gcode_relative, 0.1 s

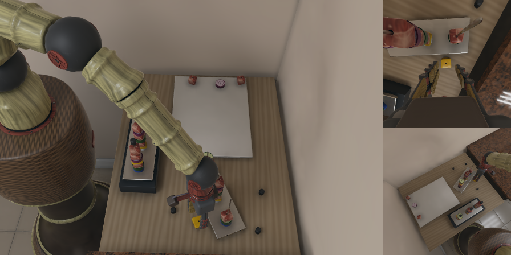R 534 -341 65, 1 0 -100, 23 -97 0, 47. Base. Camera 439 -770 1138, 9 58 -81, 99 -13 1

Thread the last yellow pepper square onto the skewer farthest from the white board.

G91 G1 X0.2 Y0.9 Z-5.6 A0.1 B0.0 C0.2 S47.2
